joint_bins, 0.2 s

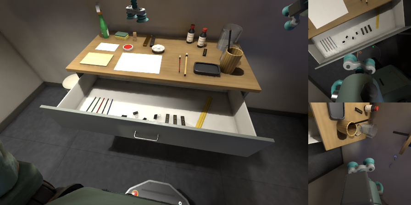R joints 148 -10 -43 77 -46 -23 -90, 694 -355 554, 71 -4 -70, 67 33 66, 40. L joints 160 0 29 72 50 -85 120, 522 128 582, 2 -12 -99, -61 -79 8, 40. Torso joints 538. Camera 125 13 717, 62 10 -78, 17 -99 0

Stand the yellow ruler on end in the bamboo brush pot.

117 121 129 147 151 162 139 255 128 128 128 128 128 128 128 255 128
